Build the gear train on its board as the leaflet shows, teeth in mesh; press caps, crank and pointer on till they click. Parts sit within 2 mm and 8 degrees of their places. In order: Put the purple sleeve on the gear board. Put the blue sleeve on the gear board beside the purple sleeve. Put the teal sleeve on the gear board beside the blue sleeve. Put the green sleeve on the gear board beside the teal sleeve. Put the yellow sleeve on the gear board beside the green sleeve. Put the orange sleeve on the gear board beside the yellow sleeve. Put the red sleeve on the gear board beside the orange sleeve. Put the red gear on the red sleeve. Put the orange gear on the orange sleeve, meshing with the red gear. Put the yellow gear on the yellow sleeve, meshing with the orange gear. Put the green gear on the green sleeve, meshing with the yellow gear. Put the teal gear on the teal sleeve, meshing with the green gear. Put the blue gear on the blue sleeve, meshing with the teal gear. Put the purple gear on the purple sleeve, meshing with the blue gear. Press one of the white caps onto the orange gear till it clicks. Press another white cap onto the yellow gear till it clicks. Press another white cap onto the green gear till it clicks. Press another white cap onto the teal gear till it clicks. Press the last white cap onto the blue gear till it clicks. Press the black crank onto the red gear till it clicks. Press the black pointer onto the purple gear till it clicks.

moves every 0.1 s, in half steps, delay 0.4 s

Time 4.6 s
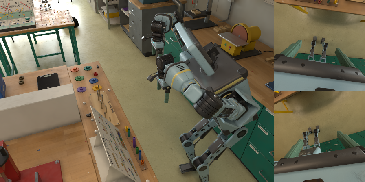C538 R530696589500600500475500597110e566656656 L534707507500600500476500597110e575670444

hold
B502498499
B506494496
B513489493
B519483489
B525477486
B529472483
B534468481
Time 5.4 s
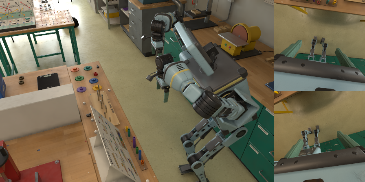C538 R528696592500600500476500597110e564656658 L531707509499600500477500597110e571670446

B536466479
B538464478
B539463477
B540462477
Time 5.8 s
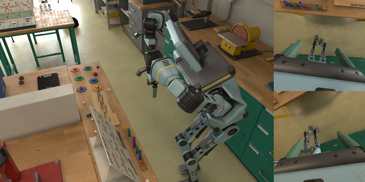C538 R515696605500600500481500598110e555656669 L514707522499600500482500598110e552670457

B538464478
B535466479
B532469481
B528474484
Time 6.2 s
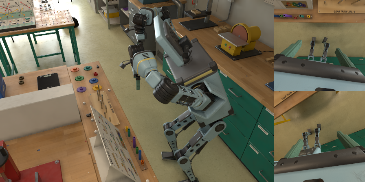C538 R498696624500600500488500599110e543656686 L492707542500600500489500599110e525670474

B523479487
B518484489
B512489493
B505495497
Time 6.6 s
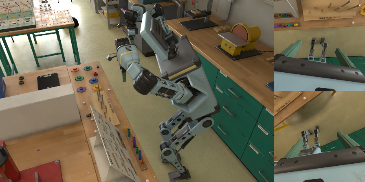C538 R486696642500600499493501600110e534656701 L475707560500600500494500600110e504670490

hold
hold
hold
hold
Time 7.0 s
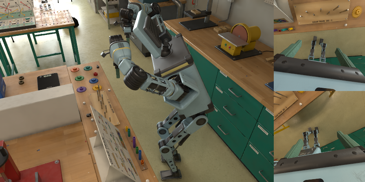C538 R481696649500600499496501600110e531656706 L468707567500600500497500600110e496670497

hold
hold
hold
hold
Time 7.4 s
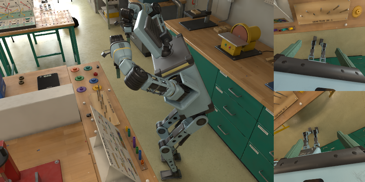C538 R482696648500600500495500600110e531656706 L469707567500600500497500600110e497670497

hold
hold
E514500
E541500
E576500
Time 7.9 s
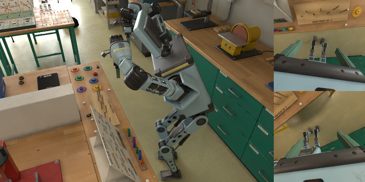C538 R482696648500600500496500600110e531656706 L469707567500600500497500600110e497670497

E605500
E621500
E619500
E600500
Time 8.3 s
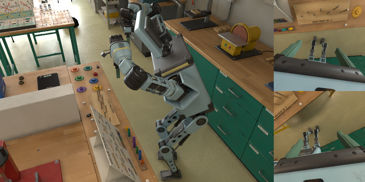C538 R482696649500600500496500600110e531656706 L469707567500600500497500600110e497670497

E566500
hold
hold
hold
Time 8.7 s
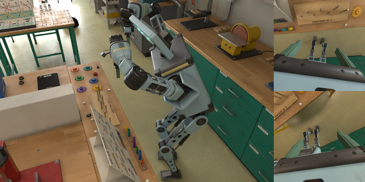C538 R482696648500600500496500600110e531656706 L469707567500600500497500600110e497670497

hold
hold
hold
L505500479500498500460
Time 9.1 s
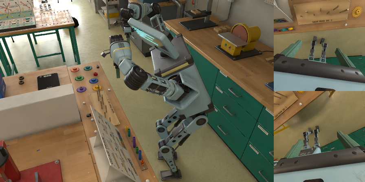C538 R482696648500600500496500600110e531656706 L469707567500600500497500600110e497670497

L512502457500496500460
L518516431500492500460
L522534417500492500460
L523544408500492500460e540532415
L525546409501490498470e548532418
L524544411501490498500
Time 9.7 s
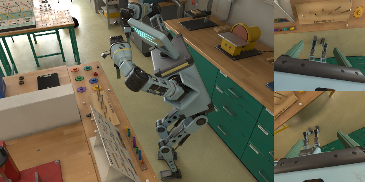C538 R482696649500600500496500600110e531656706 L471708561499600500495500600081e499672489

L524544411498490499500
L524544411498490499500
L525546409498492499500
L525546409500492500500e570548439
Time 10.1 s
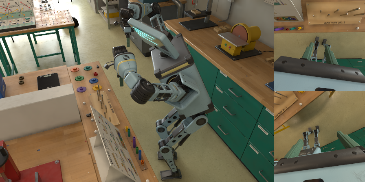C538 R482696648500600500496500600110e531656706 L475717541499600501487499599030e509681471

L524544411500490500500e575544446
L524544411500490500500
L525546409498492499500
L525546409498492499500
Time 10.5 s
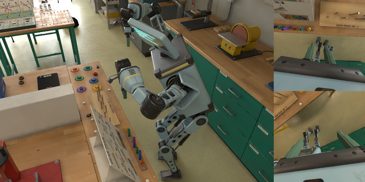C538 R482696648500600500496500600110e531656706 L480727522500600500481500598030e522691456

L523546408500490500500
L523546412500490500500
L523550415498490499500
L520552425498492499500
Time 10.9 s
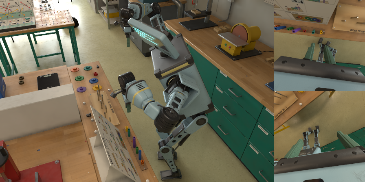C538 R482696649500600500496500600110e531656706 L486736502500600500474500597030e539703447

L515554439500494500500
L510548463
L506538482
L500520493
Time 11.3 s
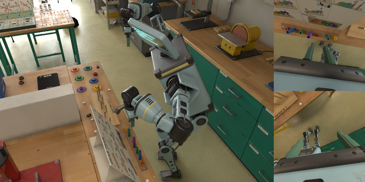C538 R482696648500600500496500600110e531656706 L490747484500600500467500594030e555713443

hold
hold
hold
L500522503
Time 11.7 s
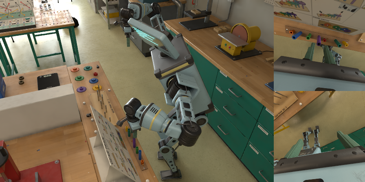C538 R482696648500600500496500600110e531656706 L492756476500600501466500594030e561716443

L502544504
L503546502
L503532500
L500516500
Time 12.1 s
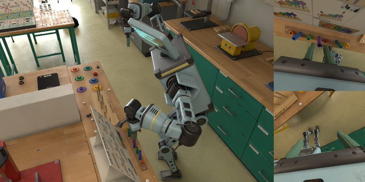C538 R482696649500600500496500600110e531656706 L492758476500600500466500594030e561716443

L500504500499498502500
L500500500
L500500500500500500477
hold
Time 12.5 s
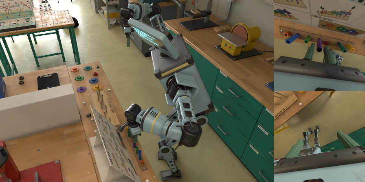C538 R482696648500600500496500600110e531656706 L493765477500600500466500594030e562717443

hold
hold
hold
hold
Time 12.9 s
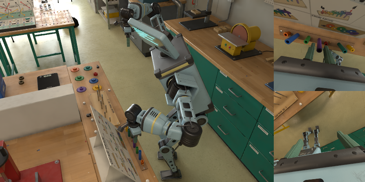C538 R482696648500600500496500600110e531656706 L493765477500600500465500594015e562717443

L499474502
L494448508
L484432528
L472428551
Re502500501 L459440572e416456510
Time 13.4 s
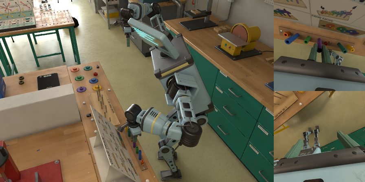C538 R482696648500600500496500600110e531656706 L492763477500600500465500594015e562717443

L453458584
L449470589
L450480592
L448486591
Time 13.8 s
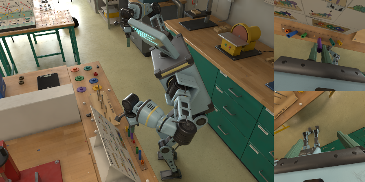C538 R482696648500600500496500600110e531656706 L487749487500600500465500594015e549711444

L447488592e406460550
L448488594e411458556
L448486594
L448488594
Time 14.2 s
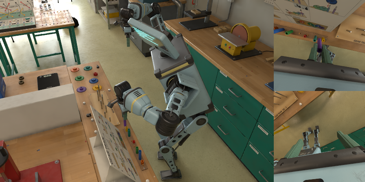C538 R482696648500600500496500600110e531656706 L476744506500600500465500594015e529701451

L447490592
L446488594e429472579
L448488594499500502500e434478583
L448486594e439484586
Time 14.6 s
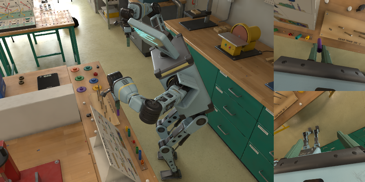C538 R482696649500600500496500600110e531656706 L466742524500600500465500594015e514694460

L447488592e446488587
L447488592e453488590
L447488592e459488596
L448488594
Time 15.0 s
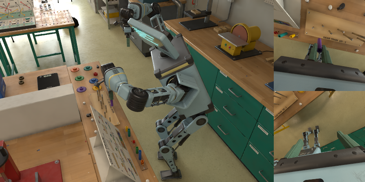C538 R482696649500600500496500600110e531656706 L454739547500600499465501594015e495689482

L447488592
L446486594
L448488591
L454488583500500503500
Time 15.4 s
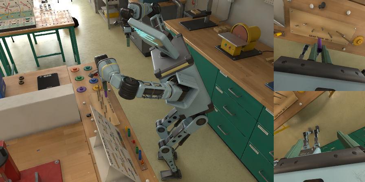C538 R482696648500600500496500600110e531656706 L443736567500600500465501594015e485687503

L459490569
L470492550
L480496530
L489496514
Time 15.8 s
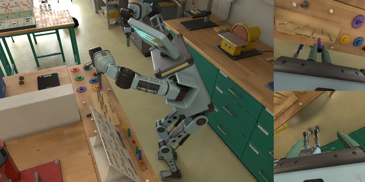C538 R482696649500600500496500600110e531656706 L432734587500600500465500594015e481688528

hold
hold
hold
L500502500
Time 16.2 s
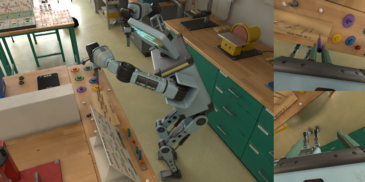C538 R482696649500600500496500600110e531656706 L428733594500600500465500594015e482690541

L502506501
L503508502
L503508502
L503508502
L502508501
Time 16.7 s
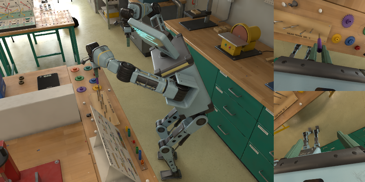C538 R482696648500600500496500600110e531656706 L428733595500600500465500594015e482690541

L500508500
L500508500
L500508500
L500508500
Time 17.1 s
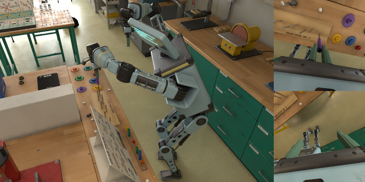C538 R482696648500600500496500600110e531656706 L428735595500600500465500594015e482691540

L498508499
hold
hold
hold
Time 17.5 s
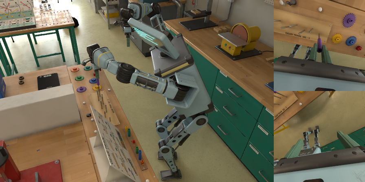C538 R482696648500600500496500600110e531656706 L428736595500600500465500594015e481692540

L500524500502500501500
L500550500
L500576500500500500500
L498586499
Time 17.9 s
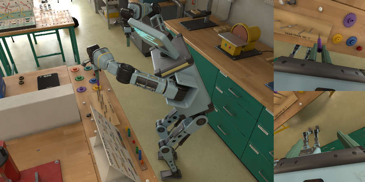C538 R482696649500600500496500600110e531656706 L428737595500600500465500594015e481692539

L500582500
L500570500
L500548500
L500530500500500500515e500510497
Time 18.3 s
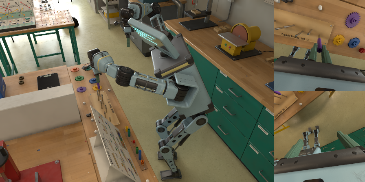C538 R482696648500600500496500600110e531656706 L428749595500600500465500594015e479699536

L500514500
hold
hold
hold
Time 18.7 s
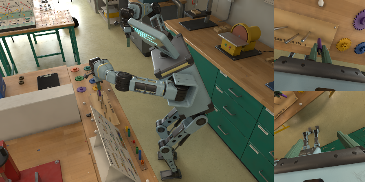C538 R482696648500600500496500600110e531656706 L428762595500600501465499594015e478704535

hold
L500464500
L501428498
L506404489
L513404475
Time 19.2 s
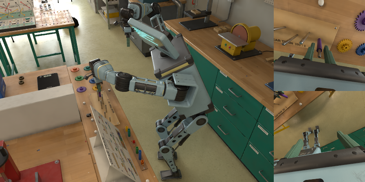C538 R482696648500600500496500600110e531656706 L428763595500600500465500594030e478704536

L527418450
L537444426e513454408
L546468407
L551486401
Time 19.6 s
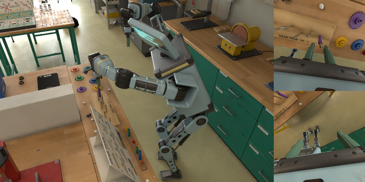C538 R482696649500600500496500600110e531656706 L430745592499600500465499594030e480695533

L554502400500500497500
L554512400
L552518402
L551520401e544510400
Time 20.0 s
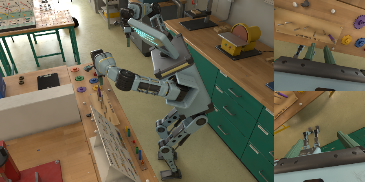C538 R482696648500600500496500600110e531656706 L439737575499600500465499594030e483688511

L551520401e552510402
L552520402e559512407
L552520402e563518412
L551520404e567526415
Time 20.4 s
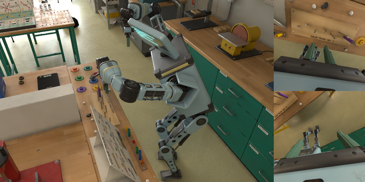C538 R482696648500600500496500600110e531656706 L450740554499600500465499594030e491689488

L550518402e573526422
L552520402500500497500e579528427
L552516402e584530433
L552518402e591532438
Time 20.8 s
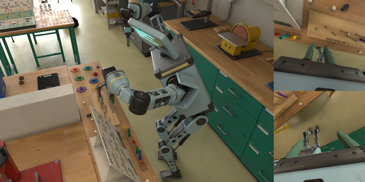C538 R482696648500600500496500600110e531656706 L460744533499600500465499594030e505693469

L551520404
L548518404
L548518404
L551518404
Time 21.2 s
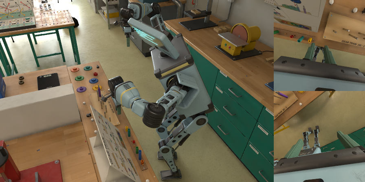C538 R482696649500600500496500600110e531656706 L472748511500600500465500594030e523700454

L551518404500502500500
L551518404
L551518404
L548518404
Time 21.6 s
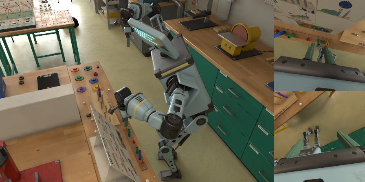C538 R482696648500600500496500600110e531656706 L482752490500600500465500594030e544709445

L547518410e575534506
L542516419e561536508
L532512437
L522508457
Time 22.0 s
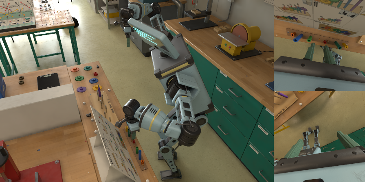C538 R482696648500600500496500600110e531656706 L493755470500600500466499594030e564717443

L511504478
hold
L500500500
L500500500
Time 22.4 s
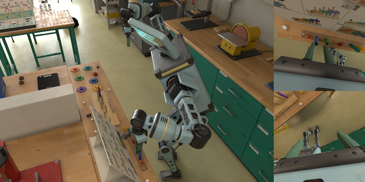C538 R482696648500600500496500600110e531656706 L500758456500600500466500594030e575723445

L500502500
L500516500
L500532500
L500538500
L499536502
L502528501
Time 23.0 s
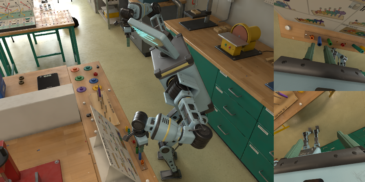C538 R482696648500600500496500600110e531656706 L501759455500600500465500594030e575723445

L502518501
L500510500
hold
hold
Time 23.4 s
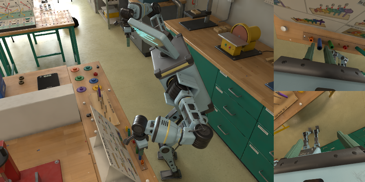C538 R482696648500600500496500600110e531656706 L501767455500600500466500594030e577723445

L500500500500500500477
hold
hold
hold
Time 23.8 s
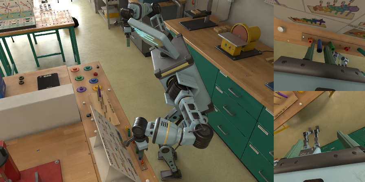C538 R482696648500600500496500600110e531656706 L501768455500600500466500594030e577723445

hold
hold
L499472502
L495444506
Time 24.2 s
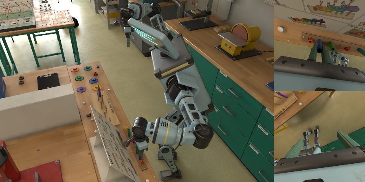C538 R482696648500600500496500600110e531656706 L501768455500600500466500594015e577723445

L485424524
L474420545
L461430566
L453446580
L447462588
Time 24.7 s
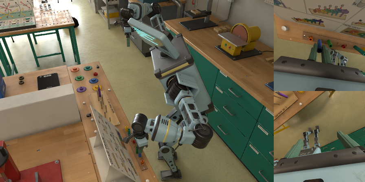C538 R482696648500600500496500600110e531656706 L499758457500600500465500594015e574721444

L447474592
L446482594
L444488596e409456520
L446492594e408454527
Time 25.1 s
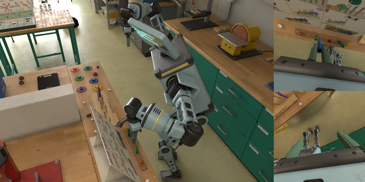C538 R482696648500600500496500600110e531656706 L490746473500600500465500594015e558714443

L446490594e411452533
L446492594
L444492596
L446494594
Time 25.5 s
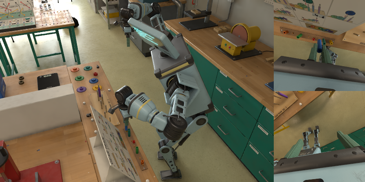C538 R482696648500600500496500600110e531656706 L478743494500600500466500594015e538704447

L444492593
L444492593e416474570
L444494596e424474573
L446494594e430476578
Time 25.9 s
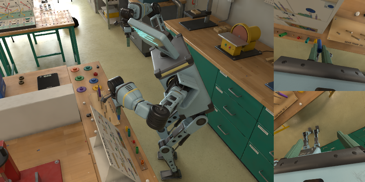C538 R482696648500600500496500600110e531656706 L467742514500600500466500594015e518697457

L446494594
L446492594
L446492594
L444492596
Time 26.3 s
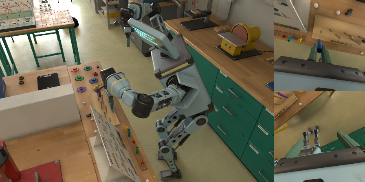C538 R482696649500600500496500600110e531656706 L455740535500600500466500594015e501691473

L443492594e457490602
L444492593
L445492591
L451498583
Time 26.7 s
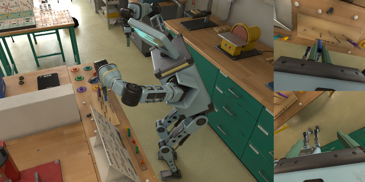C538 R482696648500600500496500600110e531656706 L443738555501600500466500594015e488690493

L458504571499500502500
L470512547
L482516524
L491512508
